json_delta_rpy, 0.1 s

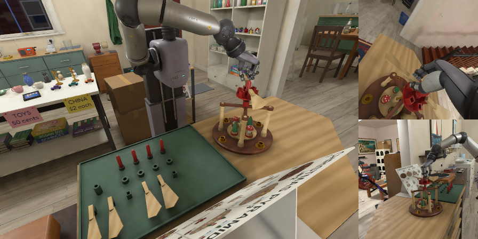R 416 145 248, -8 8 -99, 49 87 3, 8, tips 12 29 105, 20 50 106, 5 49 106, -9 35 49. Base. Camera 869 -360 485, -76 35 -54, 46 89 -7

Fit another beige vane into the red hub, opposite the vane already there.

{"arm": {"position": {"x": -0.3, "y": 0.3, "z": -1.9}, "rotation": {"roll": -0.2, "pitch": -0.2, "yaw": 0.0}, "grip": 0.00}}
